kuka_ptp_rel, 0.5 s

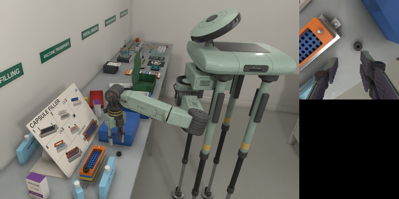R joints -87 100 75 106 76 101 32, 617 254 118, 0 0 -100, -81 -59 0, 40. Torso joints 615. Base. Camera 585 1128 820, -12 -87 -48, -99 10 6

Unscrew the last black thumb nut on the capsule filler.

PTP_REL {A1 10.03, A2 0.92, A3 1.80, A4 -25.33, A5 5.09, A6 3.50, A7 70.07}
